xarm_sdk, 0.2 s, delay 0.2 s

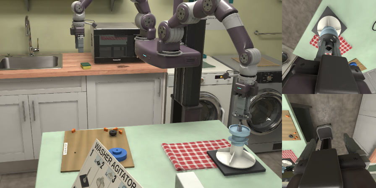R 458 -166 357, 0 -1 -100, 0 -100 1, 94. L -72 654 245, 0 0 -100, 91 41 0, 25. Base. Camera 734 1714 761, -31 -89 -34, -95 32 2
right.set_servo_cartesian([458.2, -166.3, 356.6, 179.7, -0.2, 0.0])
right.set_gripper_position(850)
left.set_servo_cartesian([-71.9, 654.3, 244.7, 179.8, 0.0, 114.0])
left.set_gripper_position(230)
base.move(0.0, 0.0, 0.0)

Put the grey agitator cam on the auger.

right.set_servo_cartesian([458.3, -166.3, 356.5, 179.7, -0.1, 0.0])
left.set_servo_cartesian([-70.5, 652.8, 212.5, 179.8, 0.0, 114.0])
left.set_gripper_position(3)
base.move(0.1, 0.0, 0.0)
